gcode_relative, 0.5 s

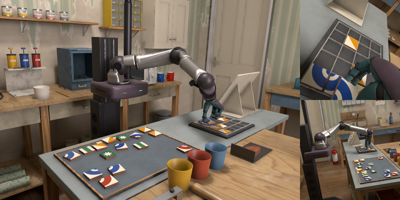R 592 175 922, -13 -7 -99, 12 99 -8, 43, tips 15 18 124, 23 75 126, 6 75 125, -10 43 56, -22 42 51. Base. Camera 1239 -850 1311, -71 66 -24, 68 73 3

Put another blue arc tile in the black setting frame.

G91 G1 X-9.6 Y37.5 Z-9.3 A-0.6 B0.7 C2.8 S28.2
